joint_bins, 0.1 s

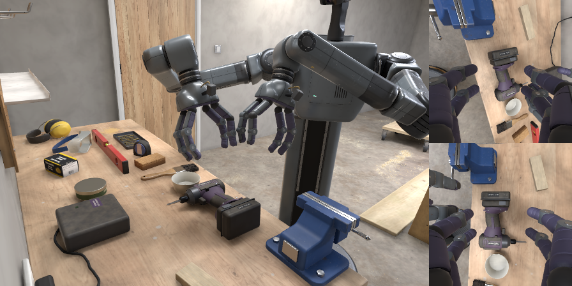R joints 29 72 -11 95 -87 92 -125, 602 -382 221, 24 36 -90, 74 -67 -7, 99, tips 22 -59 175, 22 59 176, -22 60 175, -22 -60 176. L joints 73 -1 -61 89 -131 100 17, 547 -247 226, 39 -21 -90, 48 -79 39, 86, tips 22 53 176, 22 -52 176, -22 -52 176, -22 52 176. Torso joints 659. Camera 1330 -251 518, -92 -15 -36, -17 98 2

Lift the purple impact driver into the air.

149 117 120 110 128 141 125 167 128 128 128 128 128 128 128 128 128 128 128 128 132 118 125 109 133 127 135 146 128 128 128 128 128 128 128 128 128 128 128 128 126
